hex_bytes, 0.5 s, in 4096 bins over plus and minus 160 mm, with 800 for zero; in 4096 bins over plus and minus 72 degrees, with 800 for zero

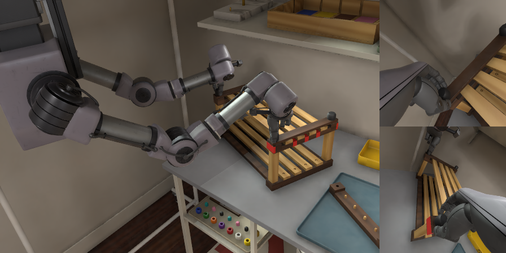R 211 694 986, 0 100 0, 17 0 99, 29, tips 15 24 124, 22 68 125, 5 69 125, -12 41 56, -27 39 52. L 52 694 1350, 0 100 -1, 20 -1 -98, 29, tips 14 -25 124, 22 -68 126, 5 -70 125, -12 -41 56, -28 -39 51. Base. Camera 924, -6 54 84, 99 11 0

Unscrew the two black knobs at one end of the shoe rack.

7FF816802800804E9FA7E8008008008008008008008008008037F286A8037F483F7E68147FC7FD7FEE9BA9D80C80A7FF80080080080080D80080280E8647FE80A858800800800
